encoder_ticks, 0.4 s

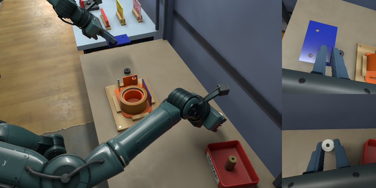R joints 66 28 -57 57 -128 49 12, 744 -239 68, 71 14 -69, 21 -98 1, 20. L joints 100 55 -104 121 -130 66 77, 528 207 139, 68 -2 -73, 0 -100 2, 12. Torso joints 309. Base. Camera 391 -605 617, 21 69 -69, 95 -32 -3
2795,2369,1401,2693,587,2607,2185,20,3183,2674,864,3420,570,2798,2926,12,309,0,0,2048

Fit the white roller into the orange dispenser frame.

2840,2405,1400,2826,582,2715,2259,0,3182,2674,864,3420,569,2798,2927,0,309,0,0,2048
